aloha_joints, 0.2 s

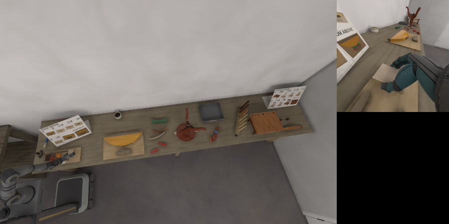R joints 42 38 -1 128 12 -36 48, 399 -307 834, 60 0 -80, -1 -100 0, 47, tips 13 8 104, 18 67 105, 4 68 105. Torso joints 564. Base. Camera 11 -1272 2521, 39 -7 -92, -15 -99 1
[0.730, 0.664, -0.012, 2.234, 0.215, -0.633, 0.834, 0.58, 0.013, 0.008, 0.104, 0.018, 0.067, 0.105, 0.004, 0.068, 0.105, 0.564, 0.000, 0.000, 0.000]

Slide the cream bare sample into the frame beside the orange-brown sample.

[0.753, 0.771, -0.008, 2.200, 0.175, -0.705, 0.859, 0.39, 0.014, 0.026, 0.102, 0.018, 0.056, 0.104, 0.004, 0.062, 0.104, 0.564, 0.000, 0.000, 0.000]
